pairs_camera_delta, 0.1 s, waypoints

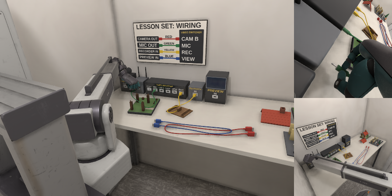R -86 -46 1422, 11 87 47, 89 13 -45, 0, tips 19 37 104, 19 57 104, 7 33 70, -8 29 64, -17 31 56. Base. Camera 596, -8 -90 -43

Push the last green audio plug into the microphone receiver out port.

position x=+6 y=-5 z=+13 rotation rx=+0.4 ry=+0.0 rz=-0.3 thumb thumb_x=+1 thumb_y=+13 thumb_z=-10 index index_x=+2 index_y=-9 index_z=-5 middle middle_x=+0 middle_y=+0 middle_z=+1 ring ring_x=+0 ring_y=+0 ring_z=-1 little little_x=+1 little_y=+0 little_z=+1 | base forward=+0 left=+0 turn_left=+0.0
